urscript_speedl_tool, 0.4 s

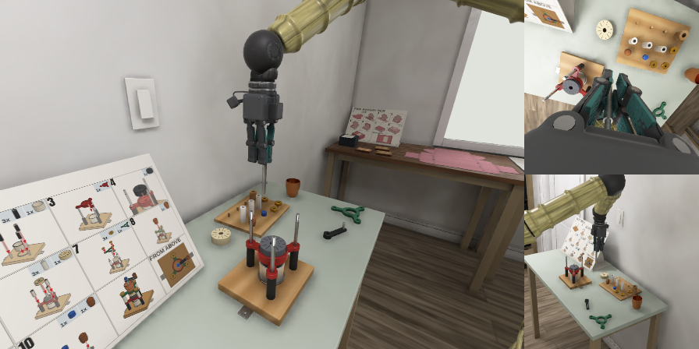R 0 166 577, 0 100 0, 53 0 85, 10. Base. Camera 423, 1 35 94, 100 -3 0

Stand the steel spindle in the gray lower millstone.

speedl(in_tool([-0.168, -0.197, 0.024, -0.01, 0.00, 0.05]), a=5)
rq_move(241)
set_base([0.000, 0.000, 0.000])
